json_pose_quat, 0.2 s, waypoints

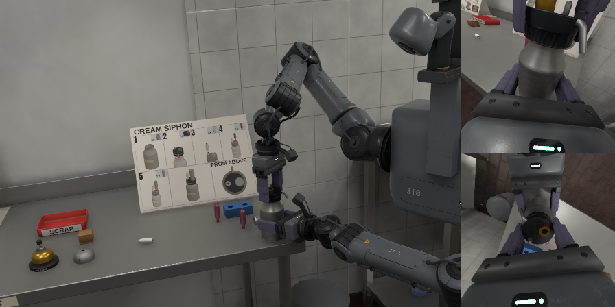R 272 -402 984, -1 1 -100, 99 13 -1, 57. L 272 -407 900, -1 -99 -14, -100 1 0, 70. Base. Camera 1165 421 1504, -64 -70 -31, -72 69 -8
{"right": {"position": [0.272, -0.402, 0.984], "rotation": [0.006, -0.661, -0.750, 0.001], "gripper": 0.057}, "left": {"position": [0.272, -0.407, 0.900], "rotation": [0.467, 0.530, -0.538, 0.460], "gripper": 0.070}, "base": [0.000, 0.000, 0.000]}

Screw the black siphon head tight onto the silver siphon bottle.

{"right": {"position": [0.272, -0.402, 0.982], "rotation": [0.004, -0.915, -0.404, 0.002], "gripper": 0.047}, "left": {"position": [0.272, -0.407, 0.901], "rotation": [0.466, 0.529, -0.540, 0.459], "gripper": 0.060}}
